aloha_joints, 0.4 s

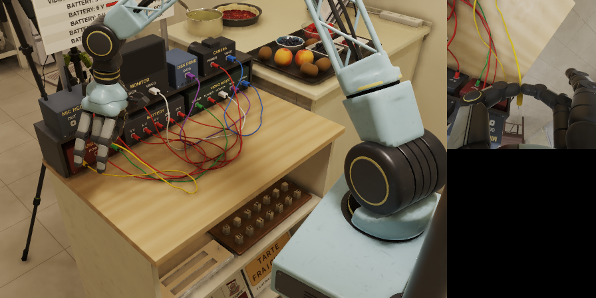R joints 24 36 43 104 -27 46 -78, 717 117 193, 7 9 -99, -33 94 6, 0, tips 0 -14 158, 30 95 176, 0 8 160, -30 95 177. Torso joints 494. Camera -56 687 832, 48 -65 -59, -81 -59 0
[0.420, 0.623, 0.757, 1.822, -0.478, 0.800, -1.357, 0.00, 0.000, -0.014, 0.158, 0.030, 0.095, 0.176, 0.000, 0.008, 0.160, -0.030, 0.095, 0.177, 0.494]

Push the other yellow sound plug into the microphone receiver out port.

[0.310, 0.649, 0.636, 1.710, -0.455, 0.838, -1.087, 0.00, 0.000, -0.006, 0.153, 0.030, 0.095, 0.176, 0.000, -0.006, 0.151, -0.030, 0.095, 0.177, 0.494]
